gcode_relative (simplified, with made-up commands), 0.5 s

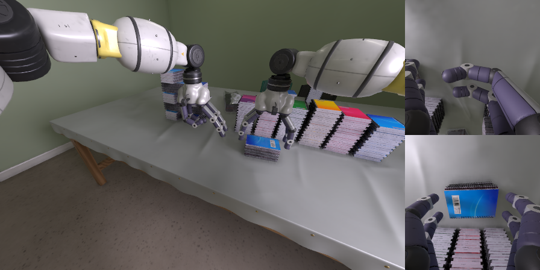R 789 -229 95, 0 0 -100, 24 97 0, 184, tips 29 -105 234, 29 104 235, -29 104 235, -29 -105 235. L 812 113 109, -1 -4 -100, 24 97 -4, 83, tips 29 -41 163, 29 -149 218, -29 -149 218, -29 -35 185. Camera 181 10 474, 84 9 -53, 11 -99 0

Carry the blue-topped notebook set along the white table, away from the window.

T1 G91 G1 X-0.1 Y0.0 Z23.5 A0.0 B0.0 C0.0 S184.2
T2 G91 G1 X0.0 Y-0.1 Z0.0 A0.0 B0.0 C0.0 S82.7
T2 M100 (thumb) 0.0 0.1 -1.2
T2 M100 (ring) 0.0 -1.2 -2.4
